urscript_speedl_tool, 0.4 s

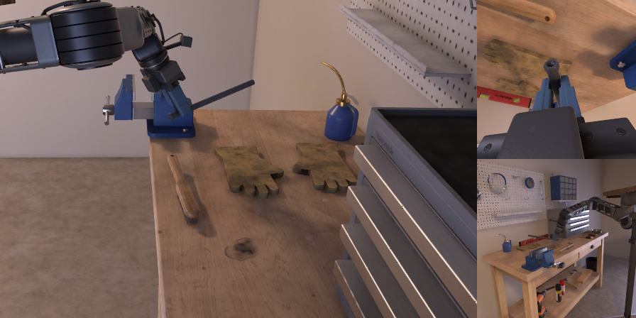R -93 543 1360, 47 87 14, -61 21 76, 14. Camera 1571, 3 44 90, 100 -8 0

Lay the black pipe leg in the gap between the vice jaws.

speedl(in_tool([0.007, 0.102, -0.059, -0.20, -0.07, -0.67]), a=5)
rq_move(254)
